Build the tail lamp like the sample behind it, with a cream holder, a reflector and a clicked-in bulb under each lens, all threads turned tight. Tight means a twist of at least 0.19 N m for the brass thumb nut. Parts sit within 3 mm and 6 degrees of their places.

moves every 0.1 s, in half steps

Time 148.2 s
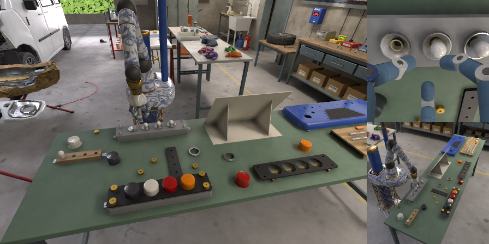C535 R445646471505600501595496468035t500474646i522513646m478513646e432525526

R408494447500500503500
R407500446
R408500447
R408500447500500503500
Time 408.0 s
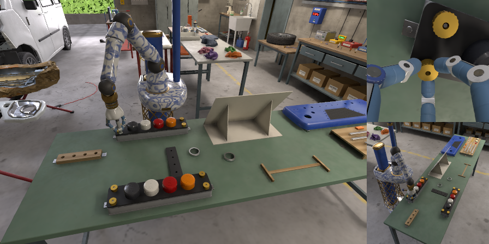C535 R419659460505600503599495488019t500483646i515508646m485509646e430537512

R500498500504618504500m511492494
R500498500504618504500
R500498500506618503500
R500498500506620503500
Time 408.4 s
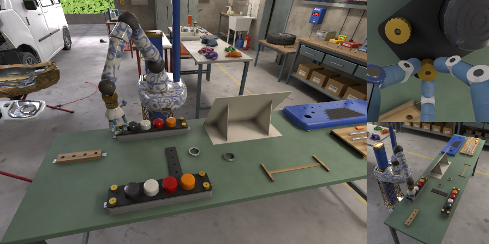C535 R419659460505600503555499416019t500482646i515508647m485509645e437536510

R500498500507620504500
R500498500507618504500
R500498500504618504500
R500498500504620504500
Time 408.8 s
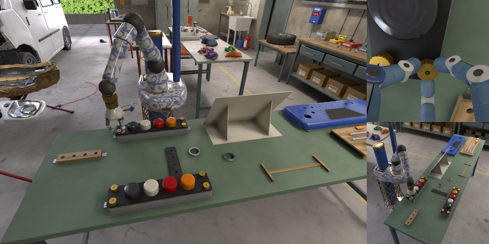C535 R419659460505600503471504404019t500482646i515508646m485509645e444537506

R500496500506620503500
R500496500506618503500
R500496500504618504500
R501498501504618504500
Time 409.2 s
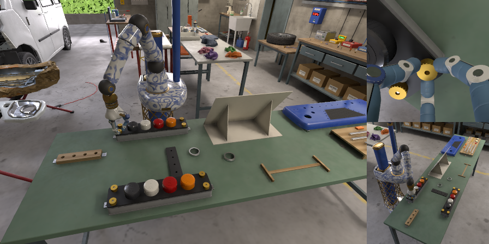C535 R419659460505600503408506461019t500482646i515508646m484509646e450538503

R500498500506618503500
R500496500506618503500
R501496499506620503500
R503496500504620504500
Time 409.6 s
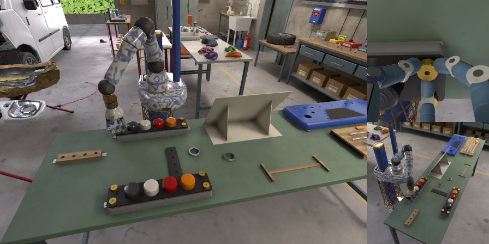C535 R419659460505600504411503546019t500482646i514508646m484509646e457540500

R503496500506618506500
R501496499507618504500
R501496499506610503500t500508497i490495495m508494496
R503490500501570501500t500502499i496498498m503498499
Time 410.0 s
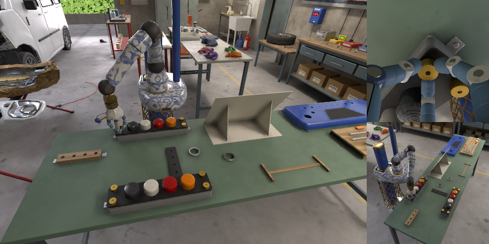C535 R419659460505600504472498596019t500483646i515509647m484509646e465544496

R503486500500520500500t500499500i500499500m499500500
R501488501499460499500t500498500i500500499
R500496500497412497500t500497500i500500499m497502500
R500500500494392497500t500496500i501500499m497502500
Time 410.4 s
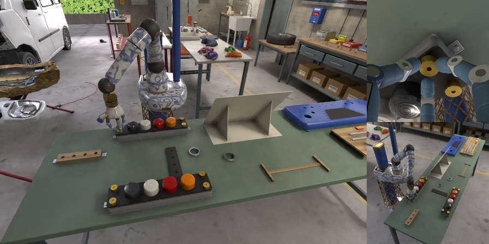C535 R419657460505600504439500580023t500481646i516510646m482510646e463542498

R500502500494388497500i502500500m499501500
R499500501494388497500
R499500501496388496500i502501500
R499500501496390496500m499500500
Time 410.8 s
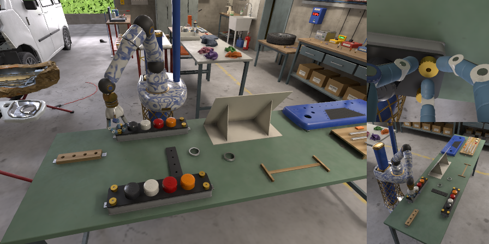C535 R419658460505600504401505510026t500478646i518510646m482510646e456539502

R500500500496390496500i501501500m499501500
R500498500494390497500
R500498500494388497500
R500500500496390496500
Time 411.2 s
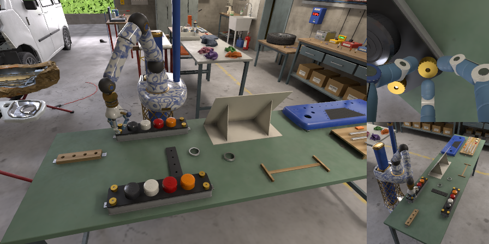C535 R419657460505600503425505434028t500478646i519511646m481511646e450537505

R500500500497390497500
R500500500496390496500
R499500501496388496500
R499500501496388496500
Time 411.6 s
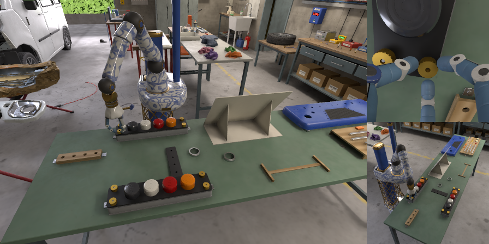C535 R419657460505600503497504400028t500478646i519511646m481511646e443536508

R500500500496390496500e479498510
R500500500494390497500
R500500500494390497500
R500500500496390496500
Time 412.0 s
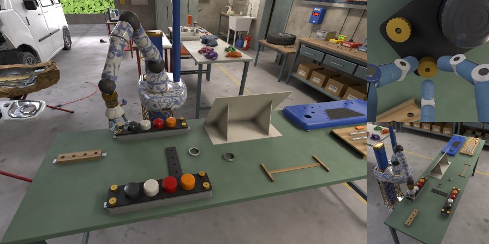C535 R419658460505600503570499429028t500478646i519511646m481511646e438536510

R500500500496388496500
R500500500496388496500
R500500500496390496500
R500500500496390496500
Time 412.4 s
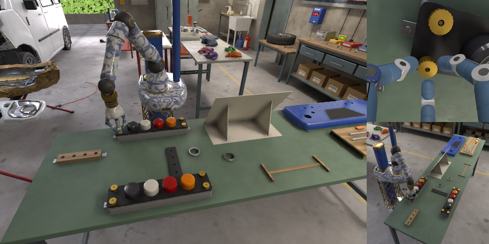C535 R419657460505600504600494503028t500478646i519511646m481511646e431536512

R500500500494390497500
R501500501494390497500
R500500503496388496500
R499504501496388496500
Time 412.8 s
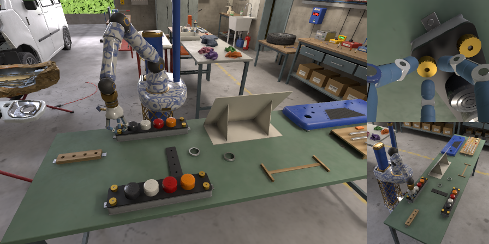C535 R419658460505600504566494575028t500478646i519511646m481511646e425538515

R500508500496396496500t500502500i498499500m501499500
R500508500497436497500t500504500i496498500m503498500e467514510
R500506500499476499500i496498500e476510507
Rt500504500i496498500m503498500
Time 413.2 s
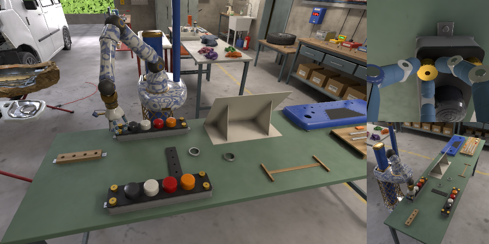C535 R419659460505600504532495595022t500481646i516509647m483510646e418541517

Rt500499500i501500500m503498500
Rt500501499i497498498m502499499
R500500500500500500500t500506498i491495496m507496497
R500500500500508500500t500508497i490494495m508495496
R500500500501548501500m508495496
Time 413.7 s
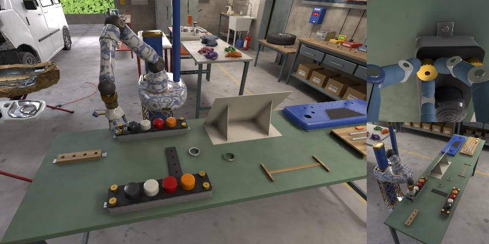C535 R419659460505600504534495594019t500482646i515509646m485509646e418541517

R500500500504592504500
R501498499504614504500t500507497
R500498500504620504500t500508496i489494494m509494495
R500498500506620503500t500509496i487493494m510492495
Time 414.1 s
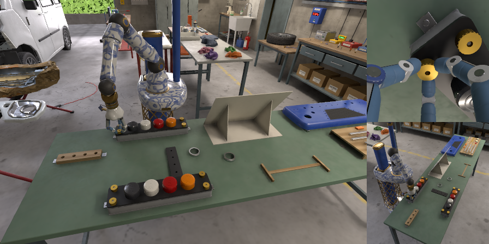C535 R419659460505600503589494545019t500482646i515508646m485510646e425538514

R500498500506620503500t500510496i487493493m511492494
R500498500507620504500m510492494
R500498500506618506500
R500498500504618504500i487492493
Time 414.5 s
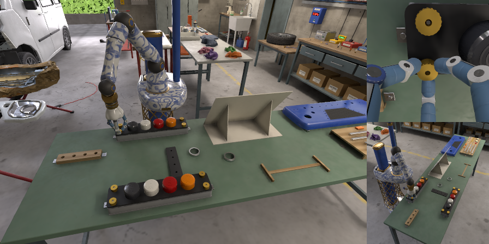C535 R419659460505600503592497460018t500483646i515509646m486509645e432537511

R500498500504618504500
R500498500506618503500
R500498500506620503500
R500498500506620503500
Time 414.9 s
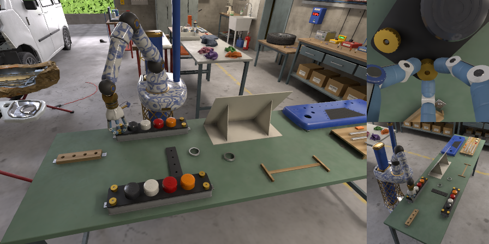C535 R419659460505600503528501404018t500482646i515508646m485509645e439536508

R500498500506618503500
R501498501506618503500
R501498501506618506500
R501498501506618506500
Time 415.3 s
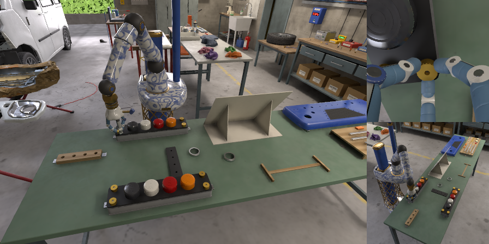C535 R419659460505600503445505417018t500482646i515508646m485509645e446537505

R501496501506620503500
R501496501506620503500
R501498501504618504500
R503498500504618504500t500510495m509491495
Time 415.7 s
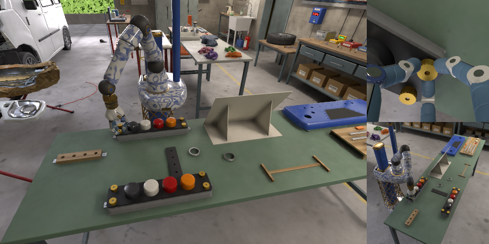C535 R419660460505600504401505490018t500482646i514508646m485509646e453539502

R503496500506618503500
R503496500506620503500
R503496500504620504500
R503498500504618504500
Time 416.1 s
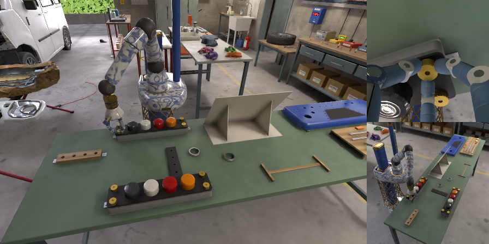C535 R419659460505600503429501570018t500483646i514509646m484509646e460541499

R503496500506610503500t500507496i491493495m508493495
R503490500504570501500t500502499i497498499m503498499
R503486500501518501500t500499500i500501500m499500500
R501488501499458499500i500501499m498500500
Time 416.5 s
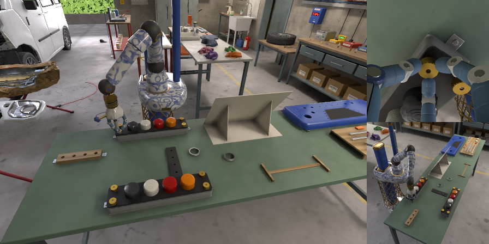C535 R419658460505600504472498596020t500483646i516510647m484510646e465543497

R501496501497414497500t500497500i501500499m498501500
R497500500496392496500t500497500i502500499m497502500
R500500500496388496500m498501500
R500500500496388496500t500498500i502501500
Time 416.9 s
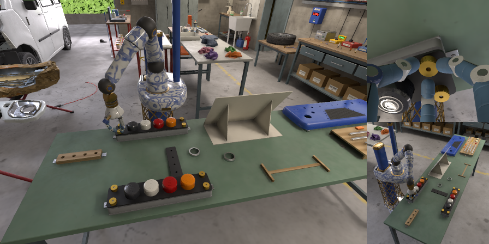C535 R419658460505600504416502554025t500479646i517511646m482511646e459540500

R500500500494390497500
R499500501496390496500i502500500m499500500
R500500500496390496500
R500500500496388496500
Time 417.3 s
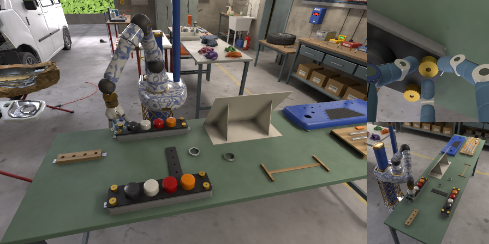C535 R419658460505600504403505476027t500478646i519511646m481511646e452538503

R500500500496388496500t500499501i501500501
R499498501496390496500
R499498501496390496500
R500500500496390496500
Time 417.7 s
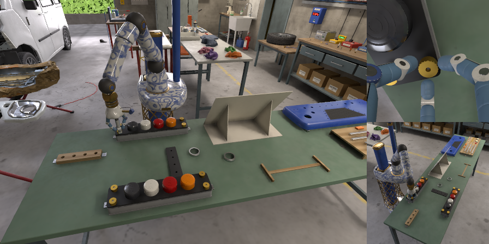C535 R419658460505600504451505413029t500477647i520511647m481511646e446536506

R500500500496390496500
R500500500496390496500
R500500500496388496500
R500500500496388496500
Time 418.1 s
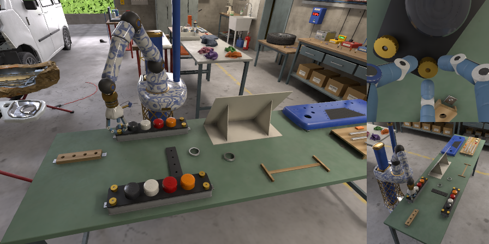C535 R419658460505600504530502405029t500477647i520511647m481511646e439536509

R500500500496390496500
R500500500496390496500
R500500500494390494500
R500500500496390496500
